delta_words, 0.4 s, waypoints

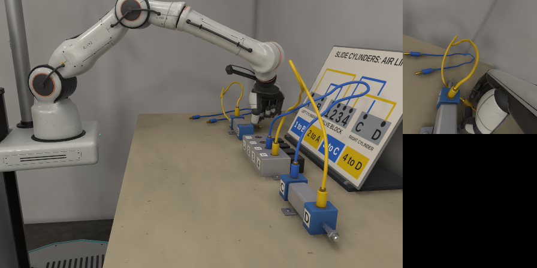R 195 327 1199, -9 100 3, 33 0 94, 9, tips 24 45 155, 25 89 156, 9 61 105, -14 57 94, -30 56 85. Base. Camera 332, 0 28 96, 100 0 0

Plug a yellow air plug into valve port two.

R right 1 down 11 close 1t500500500i500500500m500500500r500500500l500500500 B500500500
